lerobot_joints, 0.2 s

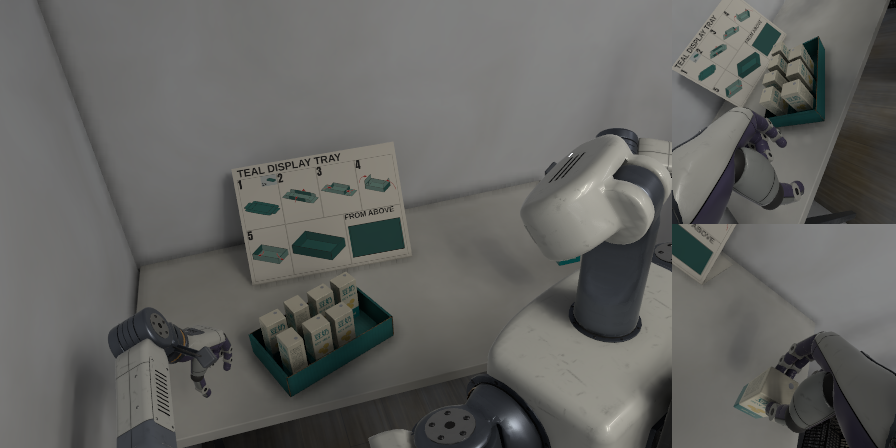R joints 81 101 -63 140 71 -86 67, 373 -408 245, 0 0 -100, 88 -47 0, 33, tips 14 19 124, 23 67 126, 6 67 126, -10 41 57, -21 41 52. L joints 73 66 -66 90 108 -70 -43, 557 332 172, 0 0 -100, -47 88 0, 30, tips 15 -15 125, 15 -78 125, 6 -44 74, -10 -40 66, -22 -39 60. Torso joints 639. Base. Camera -222 536 987, 70 -45 -56, -60 -80 -11
{"right_j1.pos": 81.1, "right_j2.pos": 101.1, "right_j3.pos": -62.5, "right_j4.pos": 140.0, "right_j5.pos": 71.3, "right_j6.pos": -86.4, "right_j7.pos": 66.8, "right_grip.pos": 34, "right_thumb_x.pos": 14.5, "right_thumb_y.pos": 19.4, "right_thumb_z.pos": 124.4, "right_index_x.pos": 23.3, "right_index_y.pos": 66.9, "right_index_z.pos": 125.7, "right_middle_x.pos": 5.9, "right_middle_y.pos": 66.9, "right_middle_z.pos": 125.7, "right_ring_x.pos": -10.3, "right_ring_y.pos": 40.9, "right_ring_z.pos": 56.9, "right_little_x.pos": -21.5, "right_little_y.pos": 40.8, "right_little_z.pos": 51.7, "left_j1.pos": 73.3, "left_j2.pos": 66.3, "left_j3.pos": -66.3, "left_j4.pos": 89.7, "left_j5.pos": 107.9, "left_j6.pos": -70.2, "left_j7.pos": -43.3, "left_grip.pos": 32, "left_thumb_x.pos": 14.6, "left_thumb_y.pos": -15.4, "left_thumb_z.pos": 124.6, "left_index_x.pos": 15.3, "left_index_y.pos": -77.9, "left_index_z.pos": 125.3, "left_middle_x.pos": 6.5, "left_middle_y.pos": -43.6, "left_middle_z.pos": 74.0, "left_ring_x.pos": -10.3, "left_ring_y.pos": -40.2, "left_ring_z.pos": 66.4, "left_little_x.pos": -21.5, "left_little_y.pos": -39.3, "left_little_z.pos": 59.6, "t1.pos": 639.2, "forward.pos": 0.0, "left.pos": 0.0, "turn_left.pos": 0.0}

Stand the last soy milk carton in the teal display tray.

{"right_j1.pos": 80.0, "right_j2.pos": 84.2, "right_j3.pos": -60.0, "right_j4.pos": 139.1, "right_j5.pos": 68.1, "right_j6.pos": -95.2, "right_j7.pos": 73.9, "right_grip.pos": 19, "right_thumb_x.pos": 16.0, "right_thumb_y.pos": 41.5, "right_thumb_z.pos": 119.4, "right_index_x.pos": 21.9, "right_index_y.pos": 54.9, "right_index_z.pos": 122.5, "right_middle_x.pos": 5.5, "right_middle_y.pos": 55.9, "right_middle_z.pos": 121.7, "right_ring_x.pos": -10.1, "right_ring_y.pos": 41.8, "right_ring_z.pos": 56.2, "right_little_x.pos": -21.2, "right_little_y.pos": 41.2, "right_little_z.pos": 51.4, "left_j1.pos": 73.2, "left_j2.pos": 66.5, "left_j3.pos": -66.3, "left_j4.pos": 89.8, "left_j5.pos": 108.0, "left_j6.pos": -70.1, "left_j7.pos": -43.4, "left_grip.pos": 32, "left_thumb_x.pos": 14.1, "left_thumb_y.pos": -15.5, "left_thumb_z.pos": 124.5, "left_index_x.pos": 15.4, "left_index_y.pos": -77.9, "left_index_z.pos": 125.3, "left_middle_x.pos": 6.5, "left_middle_y.pos": -43.6, "left_middle_z.pos": 73.6, "left_ring_x.pos": -10.3, "left_ring_y.pos": -40.2, "left_ring_z.pos": 66.4, "left_little_x.pos": -21.2, "left_little_y.pos": -39.3, "left_little_z.pos": 59.7, "t1.pos": 639.2, "forward.pos": 0.0, "left.pos": 0.0, "turn_left.pos": 0.0}
